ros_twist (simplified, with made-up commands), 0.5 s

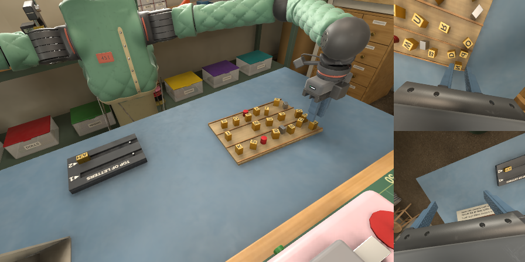R 632 -408 274, 0 0 -100, 0 100 0, 110. L 789 496 56, 0 0 -100, -11 99 0, 26. Camera 1120 37 442, -72 22 -66, 36 93 -8

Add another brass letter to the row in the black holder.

right_twist: {linear: {x: 0.000, y: -0.001, z: 0.000}, angular: {x: 0.00, y: 0.00, z: 0.00}}
right_gripper: {position: 0.110}
left_twist: {linear: {x: 0.002, y: -0.004, z: 0.001}, angular: {x: 0.00, y: 0.00, z: 0.00}}
left_gripper: {position: 0.026}
